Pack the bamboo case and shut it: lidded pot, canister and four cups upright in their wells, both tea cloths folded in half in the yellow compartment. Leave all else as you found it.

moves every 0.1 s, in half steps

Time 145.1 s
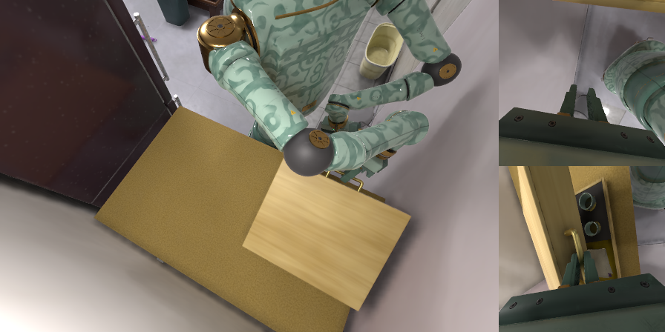C568 R568673309460587471541546579010e525602299 L586720365526595486416530546020e636635381

R520588541496502499500
R517590534496502499500
R514588530496502499500
R511576523
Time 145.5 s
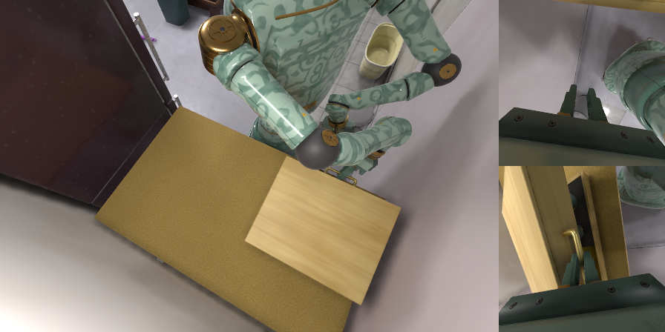C568 R572692316458585468540549578010e533615307 L586720365526595486416530546020e636635380

R507558516498502498500
R504544511497502497500
R502536509
R503528507498502498500
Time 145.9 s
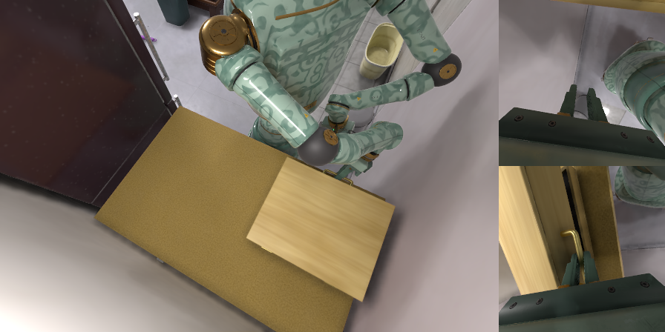C568 R573702318458584467540550577010e536622312 L587720365526595486416530546020e636635380

R501520504
R501516504
R499512504
R500510502498502498500
